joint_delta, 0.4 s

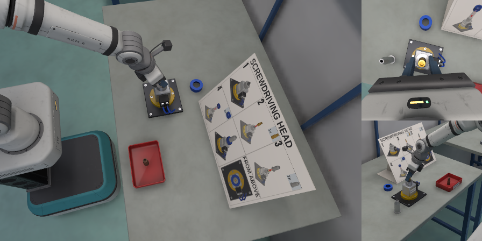R joints 0 16 113 12 29 -25, 603 25 134, 37 10 -92, 28 -96 0, 36. Torso joints 401. Camera 525 -422 806, 14 38 -92, 96 -26 4

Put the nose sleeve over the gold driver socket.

R484442497471557546522
